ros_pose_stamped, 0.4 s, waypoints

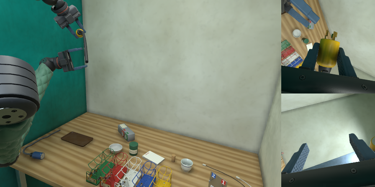R 672 -570 581, -54 -80 25, 15 20 97, 85. L 614 -549 712, 23 -61 -76, -7 -79 61, 37. Camera -441 -297 747, 82 -48 -31, -49 -87 4
right_pose: {position: {x: 0.6716, y: -0.5697, z: 0.5807}, orientation: {x: 0.586, y: -0.175, z: -0.235, w: 0.755}}
right_gripper: {position: 0.0852}
left_pose: {position: {x: 0.6140, y: -0.5485, z: 0.7122}, orientation: {x: 0.938, y: 0.003, z: 0.123, w: 0.325}}
left_gripper: {position: 0.0367}

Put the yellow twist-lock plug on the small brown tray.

right_pose: {position: {x: 0.6628, y: -0.5193, z: 0.6531}, orientation: {x: 0.456, y: -0.196, z: -0.261, w: 0.828}}
left_pose: {position: {x: 0.6140, y: -0.5482, z: 0.7126}, orientation: {x: 0.938, y: 0.003, z: 0.121, w: 0.324}}
left_gripper: {position: 0.0010}
